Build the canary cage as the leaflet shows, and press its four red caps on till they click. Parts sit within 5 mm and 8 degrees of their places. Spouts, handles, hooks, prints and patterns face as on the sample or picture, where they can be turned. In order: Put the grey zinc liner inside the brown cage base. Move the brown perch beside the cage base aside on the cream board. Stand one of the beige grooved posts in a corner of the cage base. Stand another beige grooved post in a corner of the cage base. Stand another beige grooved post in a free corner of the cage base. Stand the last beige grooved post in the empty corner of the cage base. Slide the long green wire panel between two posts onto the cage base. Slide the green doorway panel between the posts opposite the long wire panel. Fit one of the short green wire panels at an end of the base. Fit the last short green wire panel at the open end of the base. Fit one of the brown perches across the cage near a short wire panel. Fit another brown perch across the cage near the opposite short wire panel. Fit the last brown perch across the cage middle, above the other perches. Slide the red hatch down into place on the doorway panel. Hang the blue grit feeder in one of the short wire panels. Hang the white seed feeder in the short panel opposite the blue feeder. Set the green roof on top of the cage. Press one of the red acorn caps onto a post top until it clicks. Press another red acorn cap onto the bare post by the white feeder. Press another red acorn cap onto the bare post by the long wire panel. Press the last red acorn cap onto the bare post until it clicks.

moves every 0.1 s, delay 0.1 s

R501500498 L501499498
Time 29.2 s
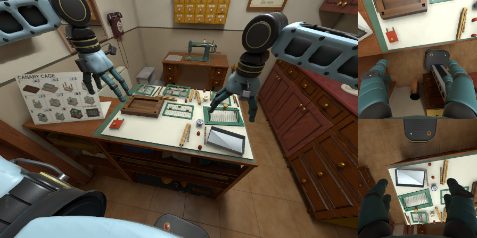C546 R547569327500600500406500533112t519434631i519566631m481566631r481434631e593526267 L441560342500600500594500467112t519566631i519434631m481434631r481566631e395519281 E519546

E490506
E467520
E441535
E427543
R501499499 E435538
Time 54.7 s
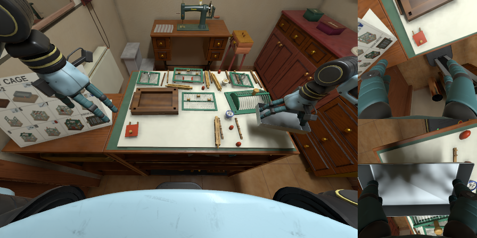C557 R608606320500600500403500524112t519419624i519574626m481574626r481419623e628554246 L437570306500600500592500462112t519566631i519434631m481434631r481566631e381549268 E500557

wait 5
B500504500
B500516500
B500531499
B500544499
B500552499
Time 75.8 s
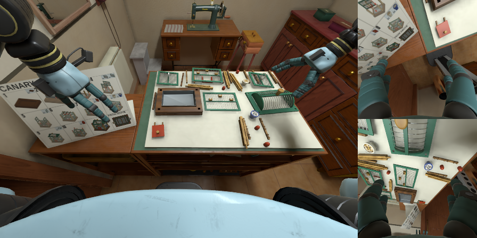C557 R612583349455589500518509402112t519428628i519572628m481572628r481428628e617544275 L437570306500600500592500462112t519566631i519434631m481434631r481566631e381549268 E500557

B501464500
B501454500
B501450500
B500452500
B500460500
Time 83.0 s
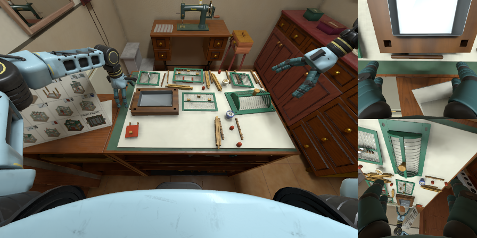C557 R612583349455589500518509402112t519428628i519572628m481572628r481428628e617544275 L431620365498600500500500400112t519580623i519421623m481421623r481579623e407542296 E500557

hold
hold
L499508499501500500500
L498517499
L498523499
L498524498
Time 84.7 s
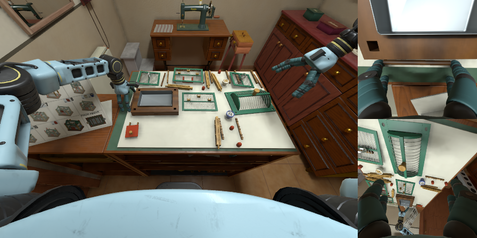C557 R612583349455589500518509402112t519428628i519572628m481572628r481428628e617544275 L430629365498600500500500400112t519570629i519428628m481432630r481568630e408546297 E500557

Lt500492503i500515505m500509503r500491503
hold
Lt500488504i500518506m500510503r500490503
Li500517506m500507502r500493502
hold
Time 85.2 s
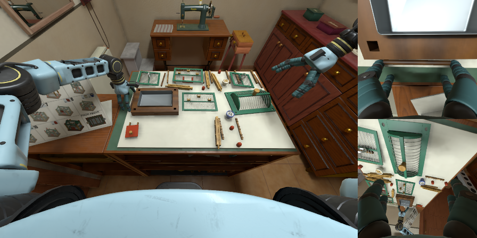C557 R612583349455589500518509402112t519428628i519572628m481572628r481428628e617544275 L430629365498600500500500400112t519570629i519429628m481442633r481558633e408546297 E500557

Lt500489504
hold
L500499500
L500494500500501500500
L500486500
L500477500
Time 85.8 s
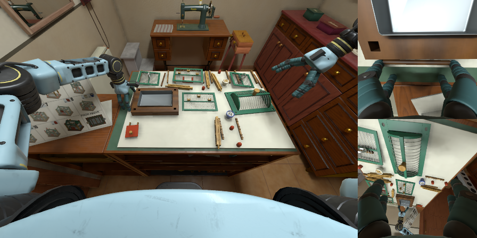C557 R612583349455589500518509402112t519428628i519572628m481572628r481428628e617544275 L430629365498600500499500400112t519569629i519429628m481447634r481553634e408546297 E500557

L500470499
L500466499e499485498
L499466498e499485498
L499474499e501488499
hold
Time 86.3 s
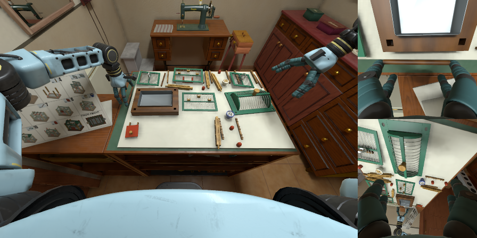C557 R612583349455589500518509402112t519428628i519572628m481572628r481428628e617544275 L430617366498600500499500400112t519569629i519429628m481447634r481553635e407541296 E500557

hold
hold
hold
hold
L513499484500500502500
L527499470500500503500
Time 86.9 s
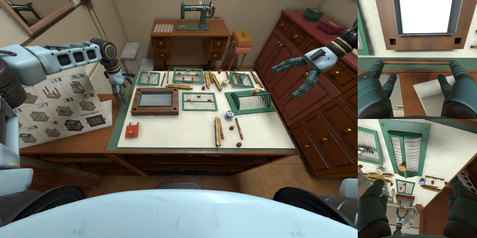C557 R612583349455589500518509402112t519428628i519572628m481572628r481428628e617544275 L430615366498600500499500400112t519569629i519429628m481447634r481553635e407539295 E500557

L538498459500500504500
L542498455500500504500
L544498453500500505500e503484498
L544499453499500505500e508485501
L544499453499500505500e512485503
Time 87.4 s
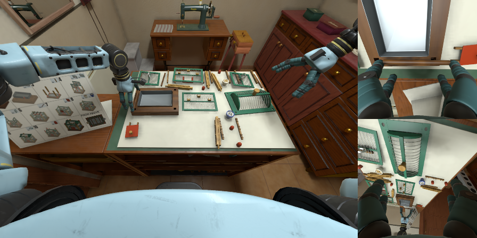C557 R612583349455589500518509402112t519428628i519572628m481572628r481428628e617544275 L444614352493600501499501400112t519569629i519429628m481447634r481553635e404534293 E500557

L544499453499499504500e515487505
L544499452499499504500
L543498452500500504500
L543499452500500505500t500490504i500519507
L543499453500500505500
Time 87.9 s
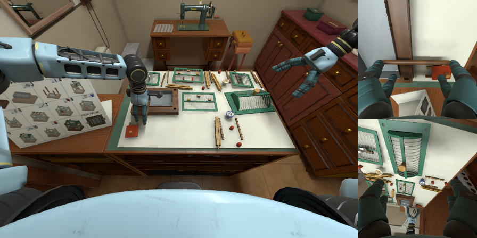C557 R612583349455589500518509402112t519428628i519572628m481572628r481428628e617544275 L461614334486599501499500400112t519569629i519429628m481447634r481553635e410529295 E500557

L543502454499500504500e536493513
L540506457499500504500
L529516467
L517525479
L507531490
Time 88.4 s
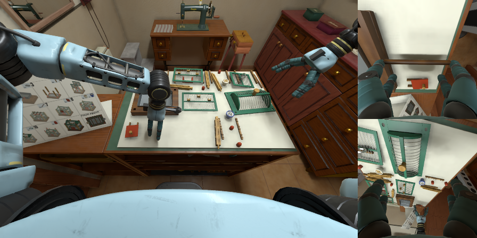C557 R612583349455589500518509402112t519428628i519572628m481572628r481428628e617544275 L477616317479598501499500400112t519570629i519429629m481447634r481553635e422526299 E500557

L502533495
L500528498
L499520499
L499511499
L499505499
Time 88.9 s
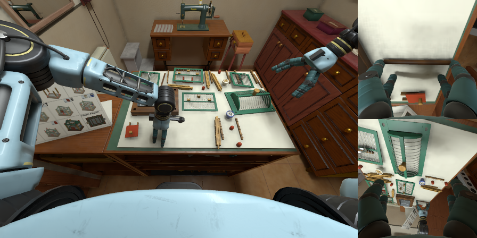C557 R612583349455589500518509402112t519428628i519572628m481572628r481428628e617544275 L479627315479598500499500400112t519570629i519429629m481447634r481553635e427532302 E500557

hold
hold
hold
hold
L499499499t500492503i500513505
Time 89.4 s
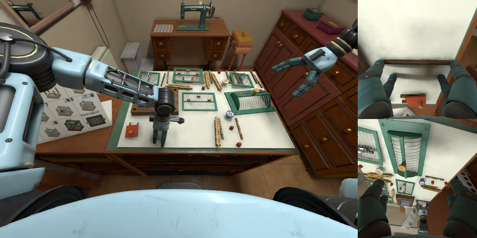C557 R612583349455589500518509402112t519428628i519572628m481572628r481428628e617544275 L479628315479598500499500400112t519570629i519429629m481447634r481553635e427533303 E500557

L499497499t500497501i500504502
L499491499t500501499i500499499m500499500r500501500e501492498
L499483499t500503498i500497498m500496500r500504500e500490497
L499470499t500505497i500496497m500494499r500506499e496484494
L499462499t500512492i500490492m500480491r500520491
L499468499t500508495i500494495m500480490r500520490
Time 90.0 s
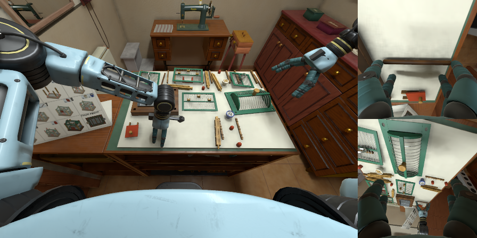C557 R612583349455589500518509402112t519428628i519572628m481572628r481428628e617544275 L479624315479598500499500400112t519573627i519426627m481444634r481556634e426530301 E500557

Lt500504497i500496497m500482490r500518490
hold
Li500500501m500494497r500506497
hold
Lm500498499r500502499
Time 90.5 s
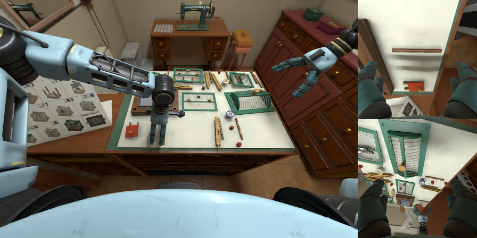C557 R612583349455589500518509402112t519428628i519572628m481572628r481428628e617544275 L479616315479598500499500400112t519580622i519420622m481423624r481577624e424526300 E500557

L499498499i500501500
L499492499
L499485499
L499480499
L499478499
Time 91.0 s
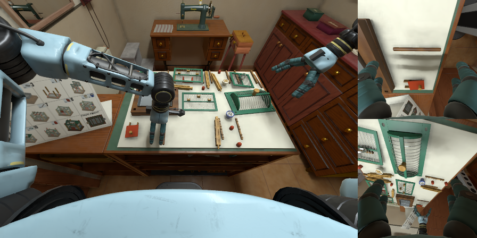C557 R612583349455589500518509402112t519428628i519572628m481572628r481428628e617544275 L479613315479598500499500400112t519580622i519421623m481421623r481579623e424525299 E500557

L499484499
L499490499
hold
hold
hold
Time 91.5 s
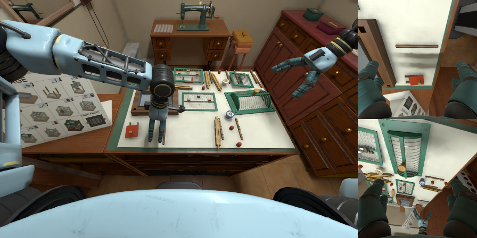C557 R612583349455589500518509402112t519428628i519572628m481572628r481428628e617544275 L479608315479598500499500400112t519580622i519421623m481421623r481579623e422523298 E500557

L499500499
E502500
E519500
E548500
E582500
E606500
E613500
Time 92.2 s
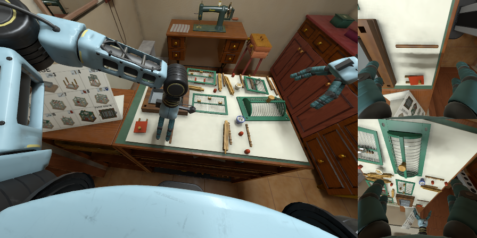C557 R629583330455589507502509400112t519428628i519572628m481572628r481428628e622544256 L493608317480598503483500401112t519580622i519421623m481421623r481579623e434523310 E510557

E599500
E568500
hold
hold
hold
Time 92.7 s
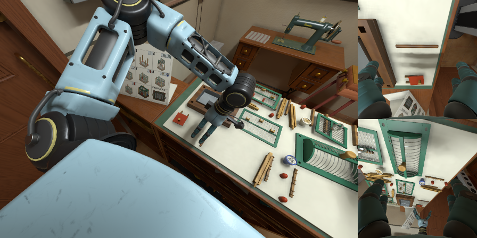C557 R659583261464589527457509410112t519428628i519572628m481572628r481428628e619544199 L532608312483598512440500420112t519580622i519421623m481421623r481579623e476523332 E537557

hold
hold
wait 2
B500500495
B499500485
B498500471
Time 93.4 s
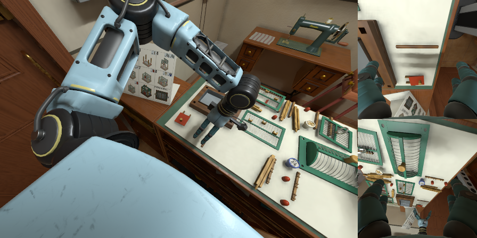C557 R660583259464589527456509411112t519428628i519572628m481572628r481428628e619544198 L533609312484598512439500421112t519580622i519421623m481421623r481579623e477523332 E537557

B497499458
B497499447
B496499438
B496499431
B496499427
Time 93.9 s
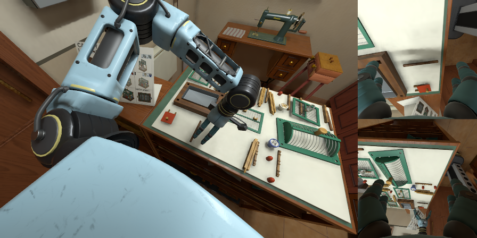C557 R660583259464589527456509411112t519428628i519572628m481572628r481428628e619544200 L533608312484598513439500421112t519580622i519421623m481421623r481579623e475523332 E537557

B495499425
B495499426
B496499430
B496500436
B496500445
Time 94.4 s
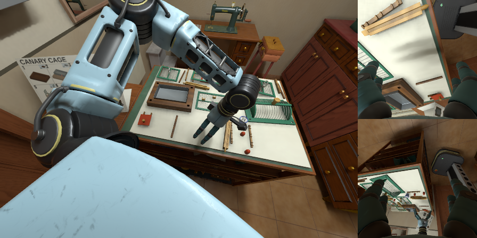C557 R660583259464589528455510411112t519428628i519572628m481572628r481428628e619544201 L533608312483598513439500421112t519580622i519421623m481421623r481579623e475523333 E537557

B497499456
B498499468
B499500481
hold
hold
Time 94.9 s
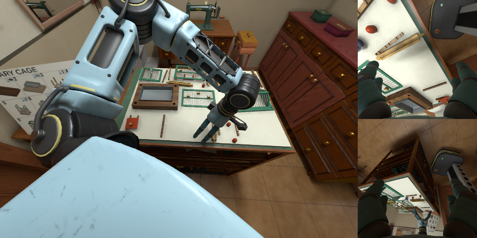C557 R659583259464589528455510411112t519428628i519572628m481572628r481428628e619544198 L533608312483598513439500421112t519580622i519421623m481421623r481579623e477523333 E537557

hold
hold
hold
hold
hold
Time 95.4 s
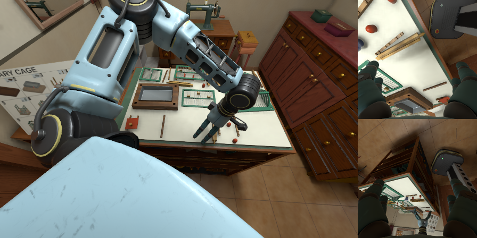C557 R660583259464589527456509411112t519428628i519572628m481572628r481428628e619544197 L533608312484598513439500421112t519580622i519421623m481421623r481579623e478523333 E537557

hold
Lt500499500
Lt500497502i500503502m500503502r500497502
Lt500492505i500507505m500508505r500492505
Lt500489507i500511507m500511507r500489507
Lt500489507i500511507m500511507r500489507
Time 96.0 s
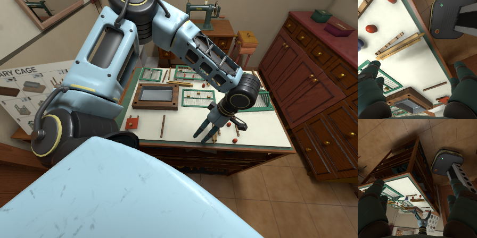C557 R660583259464589527456509411112t519428628i519572628m481572628r481428628e619544197 L533608312484598513439500421112t519575626i519424625m481425625r481575625e478523333 E537557

hold
Lt500497502
hold
hold
L495493513500495498500t500490500i500510500m500510500r500490500
L492487529499490495500t500488500i500512500m500512500r500488500
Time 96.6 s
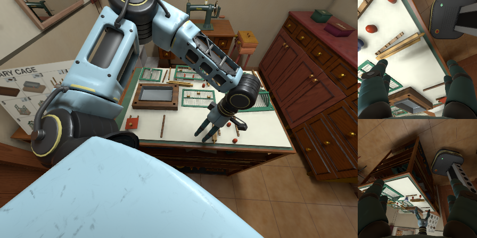C557 R660583259464589527456509411112t519428628i519572628m481572628r481428628e619544197 L533608312484598512439500421112t519566631i519434631m481434631r481566631e477523333 E537557

L487487550498483492500t500488500i500511500m500511500r500489500
L483491565497478491500t500489499i500510499m500510499r500490499
L480497575497476491500t500489500i500511500m500511500r500490500e452511510
L479501579497477491500t500488500i500511500m500511500r500489500e457514508
L479505581497479492500t500488500i500512500m500511500r500489500e466516506
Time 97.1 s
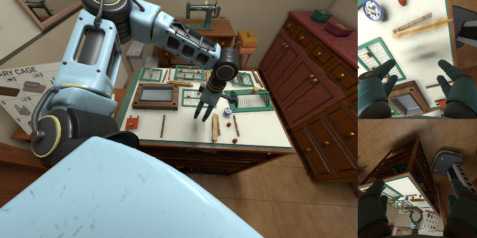C557 R660583259464589527456509411112t519428628i519572628m481572628r481428628e619544197 L529605333492599506461502408079t519547631i519451631m481451631r481549631e462525336 E537557

L478507581497481493500t500488500i500511500m500511500r500489500e474517505
L478510582498484494500t500488500i500511500m500511500r500489500e482524506
L478512582499488496500t500488500i500512500m500511500r500489500e493527507
L479515581500492498500t500488500i500512500m500512500r500488500
L479517580500496499500t500495500i500512500m500512500r500488500
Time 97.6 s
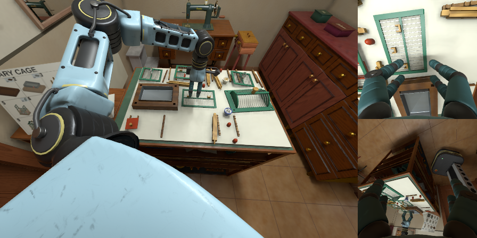C557 R660583259464589527456509411112t519428628i519572628m481572628r481428628e619544197 L521608366499600500483500401045t519528631i519467631m481466632r481534632e452533339 E537557

L481519575t500495500i500506500m500507500r500489500
L483520567i500506500m500506500r500494500
L486521552i500504499m500504499r500497499
L491519536t500494498i500510497m500510497r500492497
L494516522t500499500i500502500m500502500r500499500
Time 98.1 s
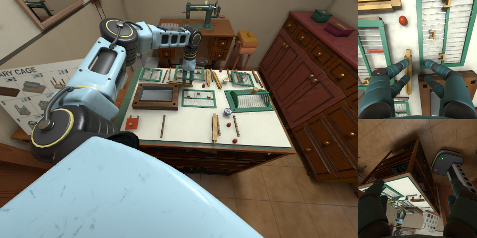C557 R660583259464589527456509411112t519428628i519572628m481572628r481428628e619544197 L514616392500600499486499401028t519522631i519478631m481477631r481522631e459543341 E537557

L497511513t500501500
L498507507
hold
L499502501i500499500
hold
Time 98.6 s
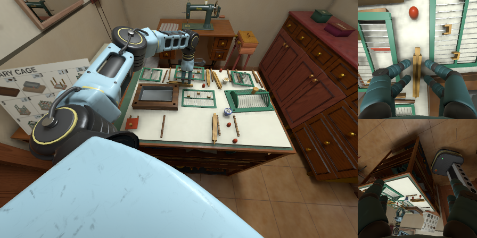C557 R660583259464589527456509411112t519428628i519572628m481572628r481428628e619544197 L514620397500600500485500401026t519522631i519479631m481479631r481521631e464547341 E537557

hold
hold
L498508499500501500500
L498516499500503500500
L498522499
L498522499
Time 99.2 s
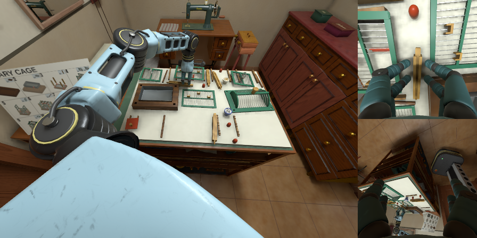C557 R660583259464589527456509411112t519428628i519572628m481572628r481428628e619544197 L513622398500600500484500401027t519522631i519479631m481479631r481521631e465549341 E537557

L499517499
L499511499
hold
hold
hold
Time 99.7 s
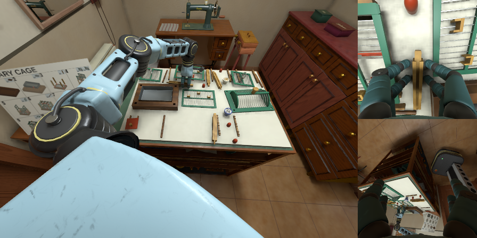C557 R660583259464589527456509411112t519428628i519572628m481572628r481428628e619544197 L513629398500600500483500402027t519522631i519479631m481479631r481521631e466552340 E537557

Lt500496500i500505500m500506500r500494500
L498500499
Lt500496500i500505500r500494500
Lt500496500i500505500m500506500r500494500
Lt500496500i500505500m500503500r500499500
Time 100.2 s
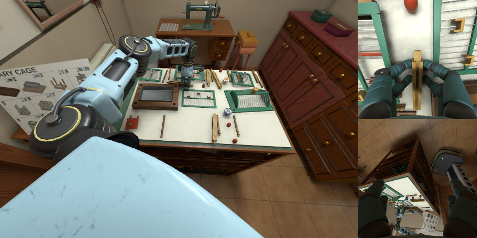C557 R660583259464589527456509411112t519428628i519572628m481572628r481428628e619544197 L513629398500600500483500402018t519518631i519483631m481483632r481517632e466552340 E537557

Lt500499500i500501500m500502499r500498499
Lt500488495i500519491m500521490r500479490
Lt500477488i500535478m500537477r500463477
L499499499t500469481i500545465m500545464r500454464
L499495498i500543466m500544465
L499489498r500456465
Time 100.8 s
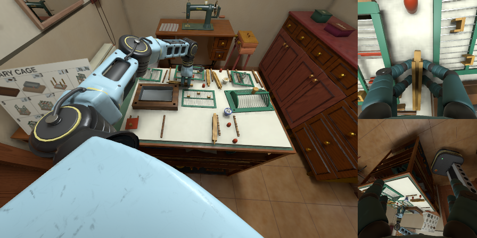C557 R660583259464589527456509411112t519428628i519572628m481572628r481428628e619544197 L513629398500600500483500402012t519514630i519486630m481486631r481514631e466552340 E537557

L499481499t500472483e498489501
L499476499e499486499
L499480499
hold
L499494499
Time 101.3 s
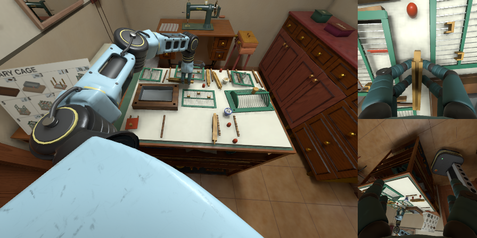C557 R660583259464589527456509411112t519428628i519572628m481572628r481428628e619544197 L513622398500600500482500402012t519514629i519486630m481486631r481514631e465548341 E537557

hold
hold
hold
L498485497
L498469496
L498450492
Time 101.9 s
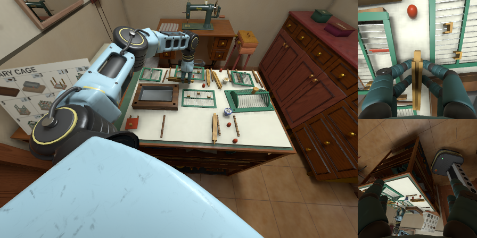C557 R660583259464589527456509411112t519428628i519572628m481572628r481428628e619544197 L513620398500600500483500402012t519514629i519486630m481486631r481514631e465547341 E537557

L498436489
L498426484e485465495
L497421482e486464493
L496419480e489465492
L497419479e493468491
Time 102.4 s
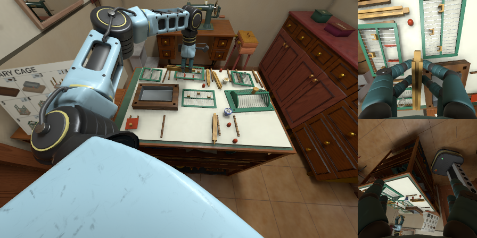C557 R660583259464589527456509411112t519428628i519572628m481572628r481428628e619544197 L513597394500600501483501402012t519514629i519486630m481486631r481514631e458536340 E537557

L497419478e496469489
L497420477e500470489
L496423477e503471488
L496427478
L497437481
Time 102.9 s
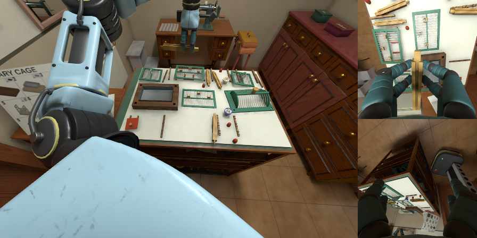C557 R660583259464589527456509411112t519428628i519572628m481572628r481428628e619544197 L512565386500600501483501402012t519514629i519486630m481486631r481514631e454523336 E537557

L498449484
L498467489
hold
hold
hold
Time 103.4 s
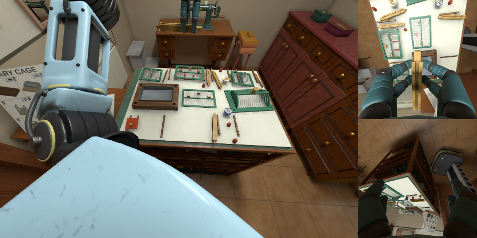C557 R660583259464589527456509411112t519428628i519572628m481572628r481428628e619544197 L512547380500600500483500402012t519514629i519486630m481486631r481514631e456516333 E537557

hold
B500500501
B500500507
B501500519
B502501533
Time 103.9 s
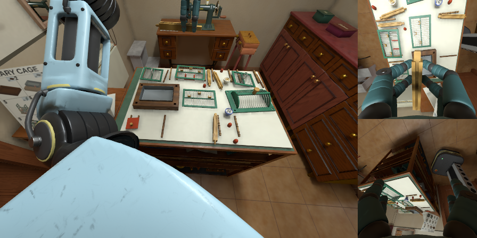C557 R660583259464589527456509411112t519428628i519572628m481572628r481428628e618544196 L512546380500600500482500402012t519514629i519486630m481486631r481514631e457516333 E537557

B503501545
B504501556
B504501565
B505502571
B505502574
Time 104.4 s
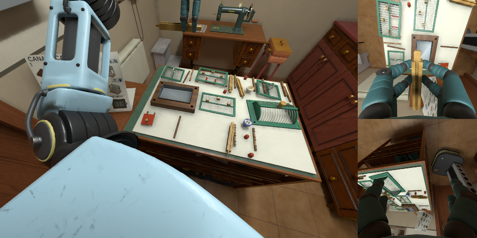C557 R660583259464589527456509411112t519428628i519572628m481572628r481428628e618544193 L512546380500600500483500402012t519514629i519486630m481486631r481514631e459516333 E537557

B505502574
B504502573
B504502568
B504501561
B503501552
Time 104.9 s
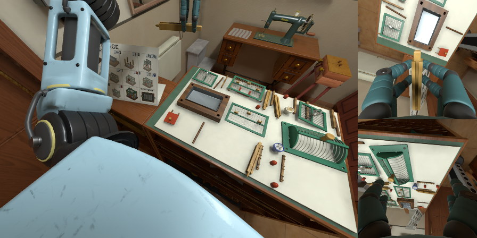C557 R660583259464589527456509411112t519428628i519572628m481572628r481428628e618544193 L512546380500600500483500402012t519514629i519486630m481486631r481514631e459516333 E537557

B502501541
B502500528
B501500515
hold
hold
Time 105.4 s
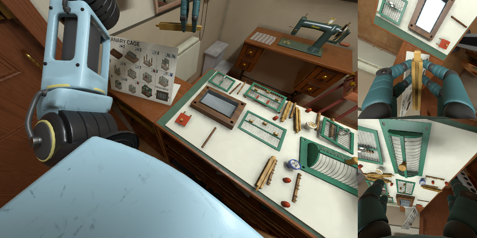C557 R660583259464589527456509411112t519428628i519572628m481572628r481428628e619544196 L512546380500600500483500402012t519514629i519486630m481486631r481514631e457516332 E537557

hold
hold
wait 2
Rt500501500i500499501m500499501r500501500
Rt500503502i500497502m500497502r500503502 Lt500472484i500543465
Rt500504503i500495503m500495503r500505503
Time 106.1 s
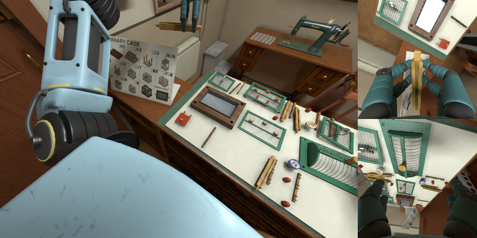C557 R660583259464589527456509411112t519429628i519571628m481572628r481429628e619544197 L512546380500600500483500402012t519514629i519486630m481486631r481514631e457516332 E537557

Rt500505503i500495503m500495503r500505503
hold
hold
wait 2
R487490508502497503500t500507500i500493500m500493500r500507500 L503497500499507498500
R474481517504494507500t500512500i500488500m500488500r500512500 L509495500497515496500
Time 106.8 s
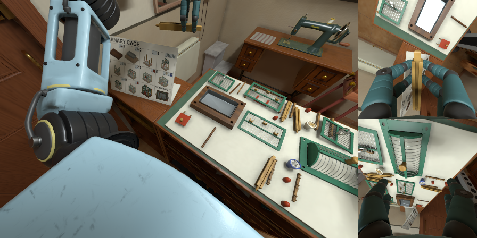C557 R660583259464589527456509411112t519434631i519566631m481566631r481434631e619544197 L512546380500600500483500402012t519514630i519486630m481486631r481514631e457516332 E537557

R455477529507490513500i500489500 L516497501496525494500
R440478536509487518500t500510499i500489499m500489499r500510499 L522501501495532491500
R429480539510485523500t500511500i500489500m500489500r500510500 L527506500495537489500
R423481537511484526500t500511500i500489500m500489500r500511500 L529509499495540487500
R419481533510484528500t500512500i500488500m500488500r500512500 L530512497496541486500
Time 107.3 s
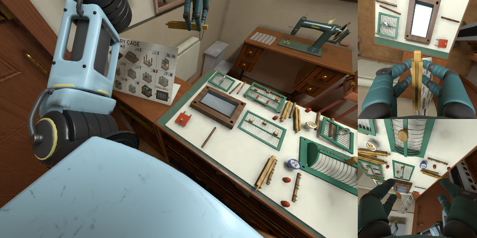C557 R643576270446579529465511407085t519450631i519551631m481551631r481448631e619544199 L519546380507600493452497412012t519514630i519486630m481486631r481514631e464518333 E537557

R417480528510484530500t500511500i500489500m500489500r500511500e500512511 L531514495498541485500
R416477523509483532500t500511500i500489500m500489500r500511500 L531515493499541484500
R415474519508483534500t500512500i500488500m500488500r500511500 L531516492500541483500
R416470514506483537500t500511500i500488500m500488500r500512500 L530517490501541482500
R418467509505483539500t500505500i500490500m500490500r500511500 L529519488502540481500e513514503
